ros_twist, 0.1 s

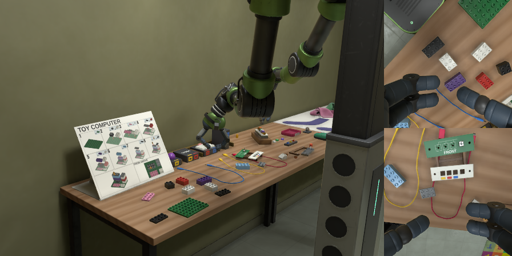R 525 -504 200, 1 -4 -100, 24 -97 4, 42, tips 0 -30 130, 12 29 131, -12 29 131. L 464 -39 179, 0 0 -100, 76 65 0, 19, tips 0 19 129, 12 -18 131, -12 -18 131. Base. Camera -494 1161 672, 64 -72 -26, -74 -67 2

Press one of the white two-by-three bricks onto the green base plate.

right_twist: {linear: {x: -0.036, y: -0.056, z: -0.002}, angular: {x: 0.00, y: 0.01, z: -1.24}}
right_gripper: {position: 0.042}
right_thumb: {thumb_x: 0.000, thumb_y: 0.000, thumb_z: 0.000}
right_index: {index_x: 0.000, index_y: 0.000, index_z: 0.000}
right_middle: {middle_x: 0.000, middle_y: 0.000, middle_z: 0.000}
left_twist: {linear: {x: 0.000, y: 0.000, z: 0.000}, angular: {x: 0.00, y: 0.00, z: 0.00}}
left_gripper: {position: 0.020}
left_thumb: {thumb_x: 0.000, thumb_y: 0.000, thumb_z: 0.000}
left_index: {index_x: 0.000, index_y: 0.000, index_z: 0.000}
left_middle: {middle_x: 0.000, middle_y: 0.000, middle_z: 0.000}
cmd_vel: {linear: {x: 0.000, y: 0.000}, angular: {z: 0.00}}
